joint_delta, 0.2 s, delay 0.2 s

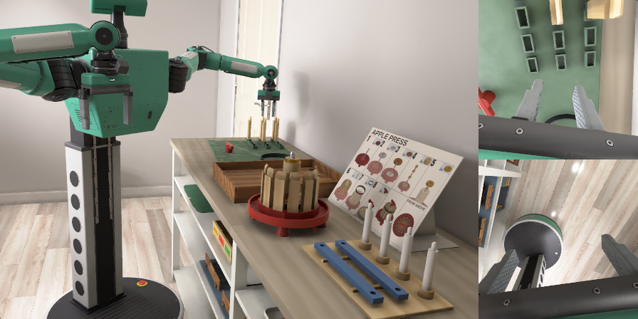R joints 119 67 -101 120 -72 98 -127, 463 -327 322, 0 0 -100, 0 -100 0, 110. L joints 75 126 -88 83 -79 81 80, 118 851 186, 2 -1 -100, 84 55 1, 40. Torso joints 690. Base. Camera 1413 -971 530, -61 75 -26, 77 64 5

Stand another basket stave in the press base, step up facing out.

R501499500499501501500500 L502482476352518505522500 T499 B500500500
